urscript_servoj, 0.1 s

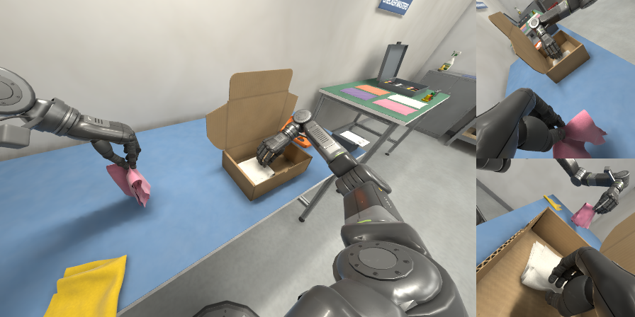R joints 49 65 -24 65 117 -103 -94, 452 -451 830, 6 27 -96, 0 96 27, 12, tips 15 34 124, 21 61 125, 4 61 125, -12 62 121, -28 63 109. L joints 94 20 -62 78 102 -81 -33, 533 -8 968, 0 -5 -100, 0 100 -5, 0, tips 16 -40 125, 22 -51 126, 4 -46 125, -13 -47 121, -27 -49 109. Torso joints 187. Base. Head -34 34. Camera 146 -52 1276, 58 -47 -67, -56 -82 9
servoj([0.8614, 1.1258, -0.4152, 1.1321, 2.0491, -1.7931, -1.6326]) # right
rq_move(224) # right
set_thumb([0.015, 0.034, 0.124]) # right
set_index([0.021, 0.061, 0.125]) # right
set_middle([0.004, 0.061, 0.125]) # right
set_ring([-0.012, 0.062, 0.121]) # right
set_little([-0.028, 0.063, 0.109]) # right
servoj([1.6362, 0.3565, -1.0864, 1.3619, 1.7716, -1.4098, -0.5778]) # left
rq_move(255) # left
set_thumb([0.016, -0.040, 0.125]) # left
set_index([0.022, -0.051, 0.126]) # left
set_middle([0.004, -0.046, 0.125]) # left
set_ring([-0.013, -0.047, 0.121]) # left
set_little([-0.027, -0.049, 0.109]) # left
set_torso([0.187])
set_base([0.000, 0.000, 0.0000])
set_head([-0.6018, 0.6003])

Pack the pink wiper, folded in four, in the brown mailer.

servoj([0.8693, 1.1248, -0.4157, 1.1270, 2.0467, -1.7990, -1.6314]) # right
rq_move(195) # right
set_thumb([0.015, 0.028, 0.125]) # right
set_index([0.021, 0.065, 0.125]) # right
set_middle([0.004, 0.065, 0.125]) # right
set_ring([-0.012, 0.065, 0.121]) # right
set_little([-0.027, 0.066, 0.109]) # right
set_thumb([0.022, -0.083, 0.099]) # left
set_index([0.018, -0.025, 0.111]) # left
set_middle([0.006, -0.034, 0.118]) # left
